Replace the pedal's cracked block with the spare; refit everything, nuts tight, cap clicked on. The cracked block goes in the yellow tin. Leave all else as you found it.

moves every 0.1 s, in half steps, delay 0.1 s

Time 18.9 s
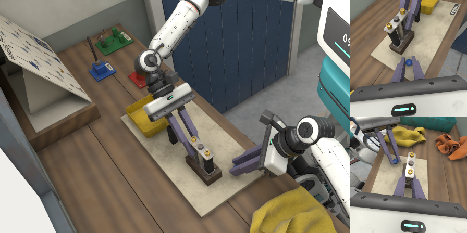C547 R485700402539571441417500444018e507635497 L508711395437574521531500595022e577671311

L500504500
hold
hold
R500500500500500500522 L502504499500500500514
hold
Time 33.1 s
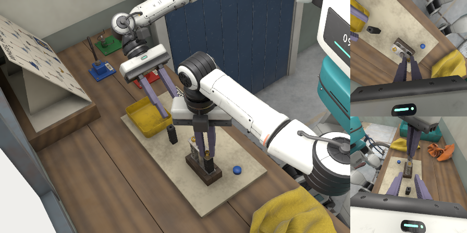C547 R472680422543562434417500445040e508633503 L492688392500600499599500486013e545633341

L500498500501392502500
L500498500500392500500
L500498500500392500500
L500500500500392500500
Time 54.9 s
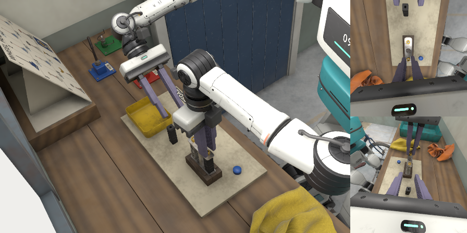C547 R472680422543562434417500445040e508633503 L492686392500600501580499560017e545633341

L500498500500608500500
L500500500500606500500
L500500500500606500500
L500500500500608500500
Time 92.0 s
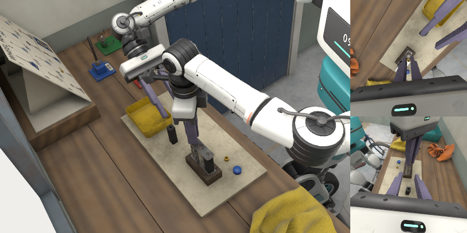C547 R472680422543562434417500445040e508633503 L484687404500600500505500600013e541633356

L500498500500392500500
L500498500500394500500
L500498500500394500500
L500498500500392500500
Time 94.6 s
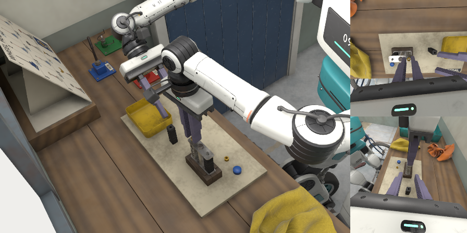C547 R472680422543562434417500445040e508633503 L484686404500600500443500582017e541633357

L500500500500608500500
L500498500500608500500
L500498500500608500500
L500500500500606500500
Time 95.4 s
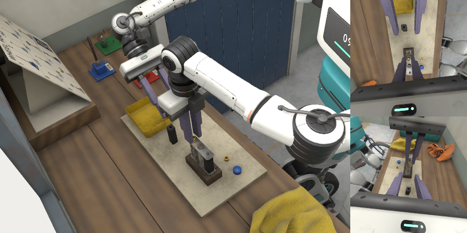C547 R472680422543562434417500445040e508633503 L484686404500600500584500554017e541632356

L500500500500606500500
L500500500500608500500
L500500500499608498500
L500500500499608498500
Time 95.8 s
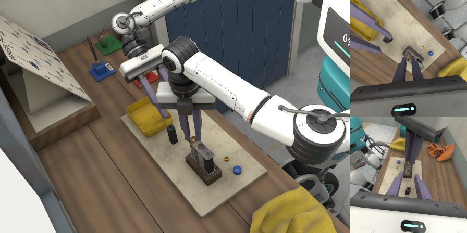C547 R472680422543562434417500445040e508633503 L484686404500600500599500487017e541632356

L500500500500608500500
L500500500500606500500
L500500500500606500500
L501500502500608500500
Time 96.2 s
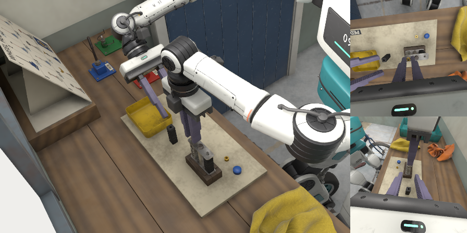C547 R472680422543562434417500445040e508633503 L484686404500600500551500414017e541632357

L500500500500608500500
L500500500500606500500
L500502500500600500500
L500506500500562500500
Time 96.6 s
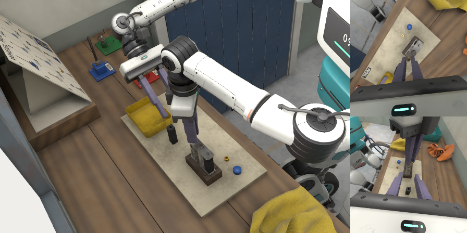C547 R472680422543562434417500445040e508633503 L484686404500600500474500404017e541632357

L500510500500522500500
hold
L500502500
hold
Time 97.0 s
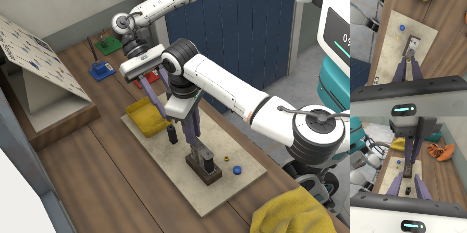C547 R472680422543562434417500445040e508633503 L484687404500600500456500410017e541633356

hold
L500500500500500500483
hold
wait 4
L500500500500476500500
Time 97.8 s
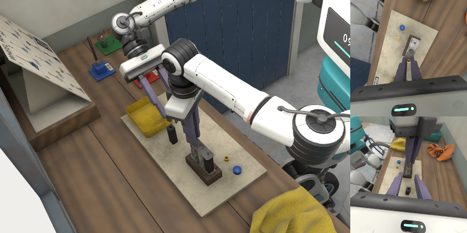C547 R472680422543562434417500445040e508633503 L484687404500600500456500410013e541633356

L500500500500432500500
L500500500500402500500
L500500500500394500500e500508500
L500500500500394500500
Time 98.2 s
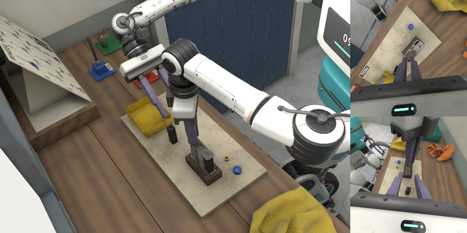C547 R472680422543562434417500445040e508633503 L484687404500600500498500400013e541633356

L500500500500394500500
L500500500500392500500
L500500500500392500500
L500500500500392500500
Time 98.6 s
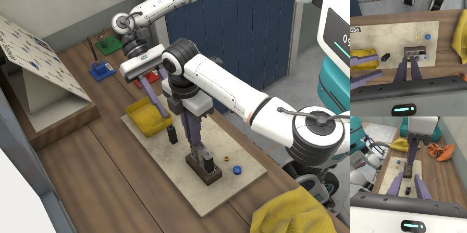C547 R472680422543562434417500445040e508633503 L484687404500600500570500429013e541633356

L500500500500392500500
L500500500500392500500
L502500499500394500500
L502500499500394500500
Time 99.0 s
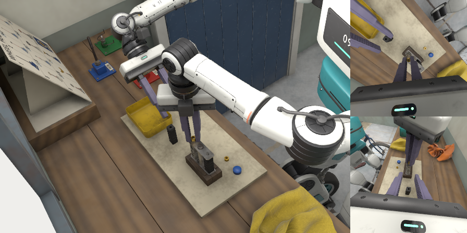C547 R472680422543562434417500445040e508633503 L484687404500600500600500502013e541633357

L500500500500392500500
L500500500500392500500
L500500500500392500500
L500500500500392500500
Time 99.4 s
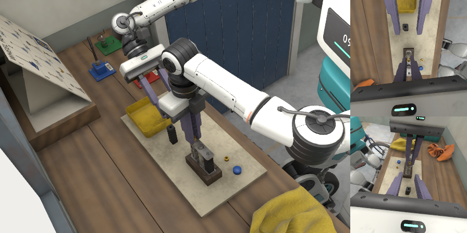C547 R472680422543562434417500445040e508633503 L484687404500600500575500566013e541633357

L500500500500392500500
L500500500500392500500e500508500
L500500500500392500500
L500498500500394500500
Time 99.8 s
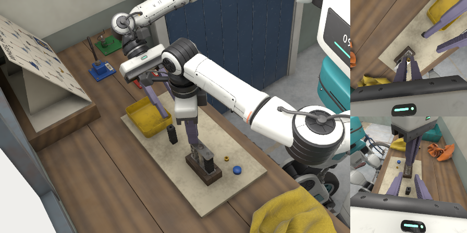C547 R472680422543562434417500445040e508633503 L484687404500600500493500600013e541634357

L500498500500394500500
L500498500500392500500
L500500500500392500500
L500500500500392500500
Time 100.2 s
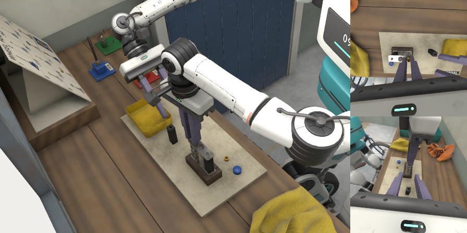C547 R472680422543562434417500445040e508633503 L484687404500600500424500564013e541634357

L500500500500392500500
L500500500500392500500
L500500500500392500500
L500496500500418500500
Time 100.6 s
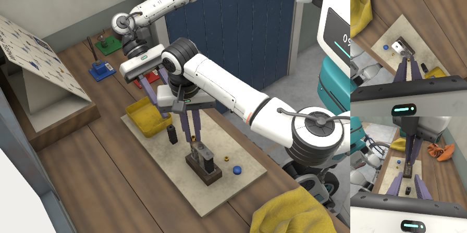C547 R472680422543562434417500445040e508633503 L484687404500600500401500489013e541634357

L500488500500460500500
L500484500
L500482500
L500486500
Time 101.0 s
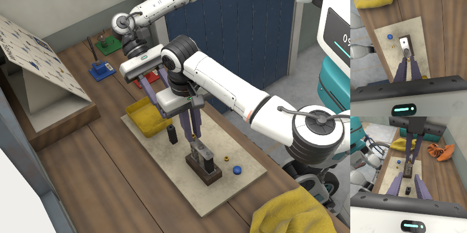C547 R472680422543562434417500445040e508633503 L484685404500600500412500453013e541633357

hold
hold
L500500500
hold
L514498510500516500500
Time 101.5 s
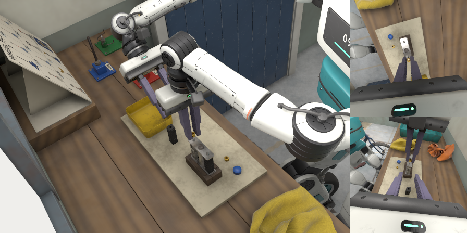C547 R472680422543562434417500445040e508633503 L484683404500600500412500453013e541632357

L535496525500542500500
L553502538500566500500e503494486
L559510543500584500500e502494489
L549532535502592499500e499516491
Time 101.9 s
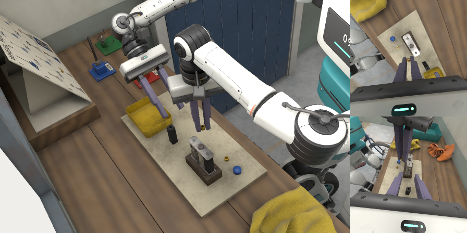C547 R472680422543562434417500445040e508633503 L491683409499600500402499480013e541632355

L528564522501594497500
L513588509501594497500
L504598502500592500500
L500588500501580502500
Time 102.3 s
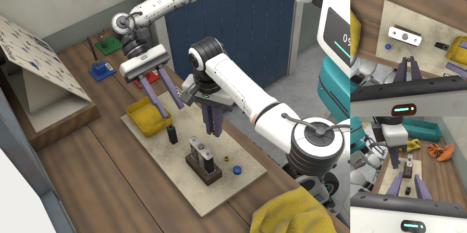C547 R472680422543562434417500445040e508633503 L498698414501600500417501556013e541638354

L500570500501558502500
L500548500500534500500
L500530500500514500500
L497516499
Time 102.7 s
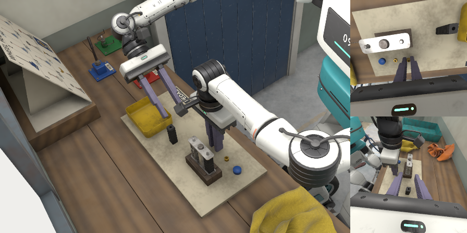C547 R472680422543562434417500445040e508633503 L498712414501600500443500582013e541646353

L499506498
L500500500500500500500
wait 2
L500500500500500500511
hold
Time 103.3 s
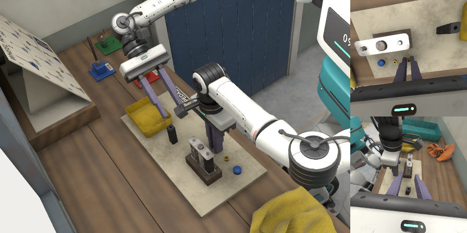C547 R472680422543562434417500445040e508633503 L498713414500600500444500583013e541647353

hold
hold
hold
hold
L500490500
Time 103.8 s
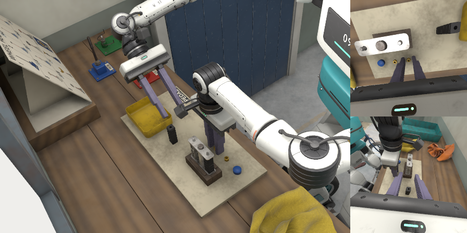C547 R472680422543562434417500445040e508633503 L498713414500600500444500583024e541647353

L500472500498500504500
L500456500493500512500
L499452498487500518500
L499464498489500516500
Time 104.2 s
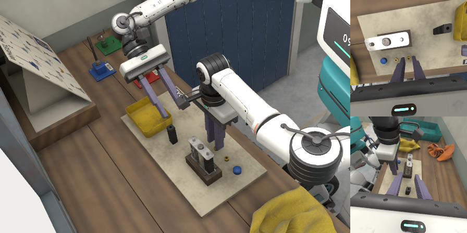C547 R472680422543562434417500445040e508633503 L498706414494600497444500583024e541643353

L500484500494500509500
hold
hold
hold
L500478496491500513540
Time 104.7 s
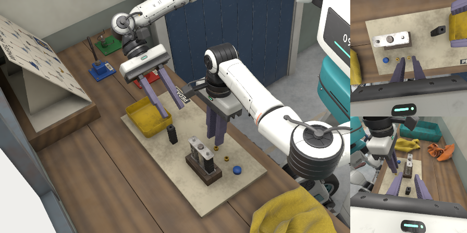C547 R472680422543562434417500445040e508633503 L498703414489599492444500583024e541640353

L499454487483500525540
L498438482477500534540
L495434477473500539540
L491434470472500542540e508438509
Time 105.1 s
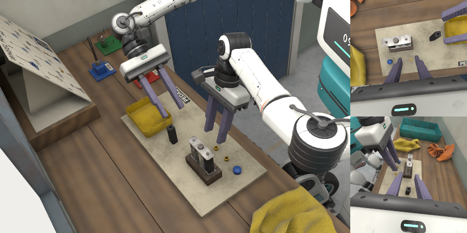C547 R472680422543562434417500445040e508633503 L497695412473594482444500583054e541633353

L483438463473500539536e513430509
L479450459477500534500e514440503
L481466463483500525500
L488484477490500514500
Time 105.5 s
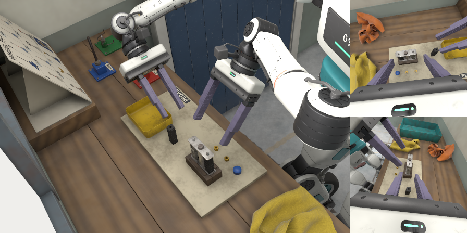C547 R472680422543562434417500445040e508633503 L494682404447577465444500583100e544619355

L495496492
hold
hold
L490514492500498500500
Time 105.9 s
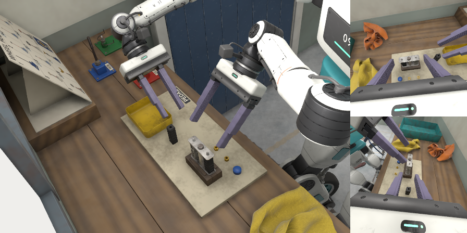C547 R472680422543562434417500445040e508633503 L492679401443572461444500583100e544617354

L479526485
L474534481500498500500
L476536482
L485532488
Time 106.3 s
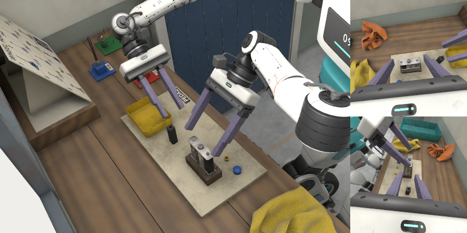C547 R472680422543562434417500445040e508633503 L488685398443572460443500582100e544620353

L491524494
L496514498
hold
L500500500
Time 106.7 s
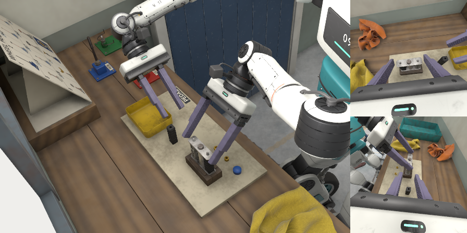C547 R472680422543562434417500445040e508633503 L486690397443572460443500582100e543623353

hold
L500500500500500500460
L500500500500500500460
L500500500500500500460
hold
L500500500500500500460
L500500500500500500490
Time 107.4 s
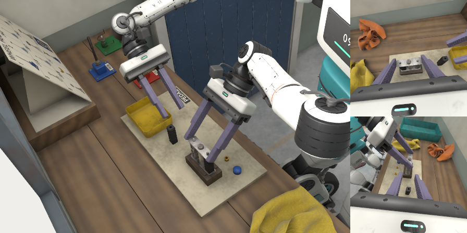C547 R472680422543562434417500445040e508633503 L486690397443572460443500582083e543623353

L500498500500500500490
L500492500500500500490
L500484500
L500478500
L503476498
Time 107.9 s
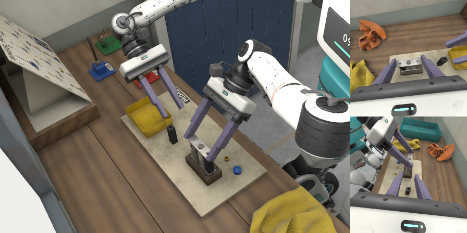C547 R472680422543562434417500445040e508633503 L486688397443572460443500582082e543623352

L519472481
R502502496 L538472459
R511512481496500498500 L554480437
R524526463492498495500 L563492428
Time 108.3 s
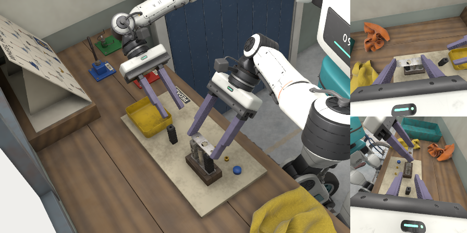C547 R472681422543562434417500445040e508633503 L491682392443572461443500582082e546619347

R533536448490498492500 L559498433e536488434
R537540443490498492500e497530488 L551498446
R532538451492500495500e495524489 L530500469
R526532459493500497500e496516491 L508500490499500498500
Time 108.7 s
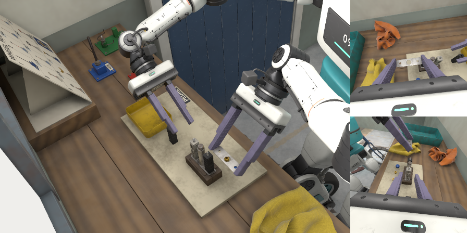C547 R479688412547555431417500444040e507639501 L503681379442572461443499582082e554617332

R521528470
R515522476
R509512485
hold
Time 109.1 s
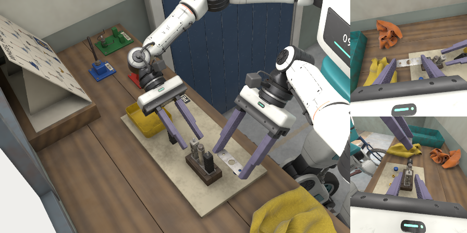C547 R484694404548553430418500443040e507642500 L504681377443572461443500582082e554616331

L500500500
hold
R498500501500500500460
hold
hold
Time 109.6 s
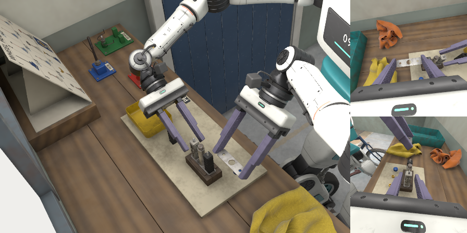C547 R484694404548553430417500444040e507642499 L504681377443572461443500582082e554616331

hold
hold
hold
R500496500
